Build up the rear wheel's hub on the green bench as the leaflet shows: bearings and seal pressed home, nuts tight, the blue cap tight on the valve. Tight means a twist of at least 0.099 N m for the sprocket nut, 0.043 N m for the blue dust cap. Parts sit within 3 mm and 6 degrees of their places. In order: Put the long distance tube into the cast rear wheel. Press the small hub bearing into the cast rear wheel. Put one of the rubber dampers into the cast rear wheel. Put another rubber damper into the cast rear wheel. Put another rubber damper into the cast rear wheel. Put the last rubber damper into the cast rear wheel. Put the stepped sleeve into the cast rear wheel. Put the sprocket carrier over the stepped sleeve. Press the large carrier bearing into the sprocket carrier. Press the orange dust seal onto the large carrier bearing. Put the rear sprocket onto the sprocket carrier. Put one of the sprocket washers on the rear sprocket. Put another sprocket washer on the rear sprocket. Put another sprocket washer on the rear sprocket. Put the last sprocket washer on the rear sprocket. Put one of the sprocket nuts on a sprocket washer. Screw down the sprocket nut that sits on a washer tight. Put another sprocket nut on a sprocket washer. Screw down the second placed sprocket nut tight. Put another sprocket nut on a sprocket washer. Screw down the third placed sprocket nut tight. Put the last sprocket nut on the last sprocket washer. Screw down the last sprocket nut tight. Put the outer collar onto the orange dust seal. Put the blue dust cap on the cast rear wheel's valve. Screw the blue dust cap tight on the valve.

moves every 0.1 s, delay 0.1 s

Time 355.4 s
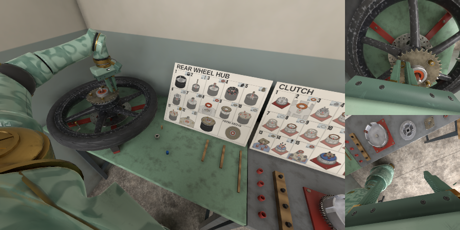C544 R629555211500600500582500443110e585490154 L427597392500600500435500424012e397547325 E535545

hold
L500500499
L499500499500496500500
L499500500500475500500
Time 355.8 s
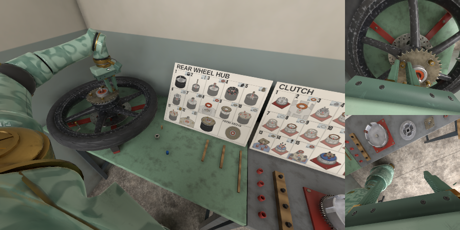C544 R629555211500600500582500443110e585490154 L427597391500600500435500424019e397547325 E535545

L500500500500453500500
L500500500500444500500
L500499500501442500500
L500499499501441500500
